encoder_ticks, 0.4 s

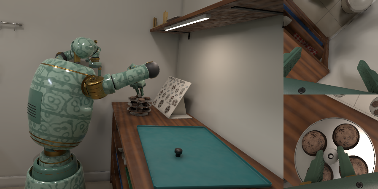R joints 129 32 -105 107 -123 83 43, 601 -101 152, 49 8 -87, 19 -98 1, 26. L joints 143 57 -98 114 164 -129 105, 445 262 240, 0 0 -100, 0 100 0, 110. Torso joints 182. Base. Camera -511 -1144 450, 72 67 -19, 69 -72 6
3521,2407,855,3260,650,2987,2541,26,3677,2693,932,3342,3917,582,3243,110,182,0,0,2048

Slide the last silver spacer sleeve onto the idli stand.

3506,2408,850,3266,635,2977,2554,37,3677,2694,932,3342,3917,582,3244,110,182,0,0,2048
